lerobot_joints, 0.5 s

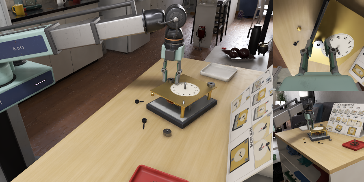R joints -23 101 142 142 0 -101 -74, 721 288 100, 0 0 -100, 99 13 0, 34. Torso joints 558. Base. Camera 996 -444 489, -44 75 -50, 87 50 -1
{"j1.pos": -23.2, "j2.pos": 100.8, "j3.pos": 142.0, "j4.pos": 142.0, "j5.pos": 0.1, "j6.pos": -100.9, "j7.pos": -74.4, "grip.pos": 35, "t1.pos": 557.6, "forward.pos": 0.0, "left.pos": 0.0, "turn_left.pos": 0.0}

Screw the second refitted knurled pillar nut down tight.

{"j1.pos": -23.2, "j2.pos": 100.8, "j3.pos": 142.0, "j4.pos": 142.0, "j5.pos": 0.1, "j6.pos": -100.9, "j7.pos": -115.6, "grip.pos": 0, "t1.pos": 557.6, "forward.pos": 0.0, "left.pos": -0.2, "turn_left.pos": 0.0}
